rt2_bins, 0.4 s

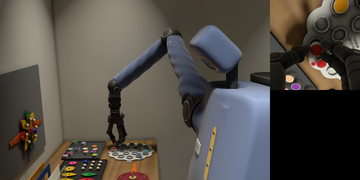R 381 -870 53, 0 -1 -100, -69 72 -1, 20, tips 0 -21 177, 15 21 178, -15 22 178. Base. Camera 522 941 707, -14 -97 -18, -99 15 -4

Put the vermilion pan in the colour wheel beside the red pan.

0 128 127 124 128 128 128 247 128 128 128 128 128 128 128 128 128 128 128 128
